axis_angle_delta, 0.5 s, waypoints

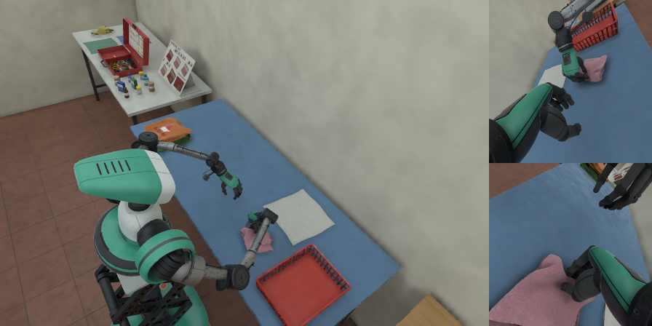R 536 -85 25, -1 -11 -99, 10 99 -11, 6, tips 16 27 124, 21 48 125, 3 47 125, -13 48 122, -27 49 110. L 505 94 130, 2 -5 -100, -49 87 -5, 40, tips 15 -19 125, 21 -75 125, 4 -74 125, -13 -75 122, -27 -77 109. Base. Camera -104 -753 1395, 45 56 -70, 82 -57 7

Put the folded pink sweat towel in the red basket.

right position: -1.5 -6.4 14.3; rotation: 1.00 -0.09 -0.03 6.5; gripper: 0.0; thumb: 0.4 4.3 -1.9; index: -0.4 -2.3 -1.2; middle: 0.3 -1.1 -0.6; ring: 0.0 -0.1 0.0; little: 0.0 0.0 0.0
left position: 0.0 0.0 0.0; gripper: 4.0; thumb: 0.0 0.0 0.0; index: 0.0 0.0 0.0; middle: 0.0 0.0 0.0; ring: 0.0 0.0 0.0; little: 0.0 0.0 0.0
base: 0.0 0.0 0.0
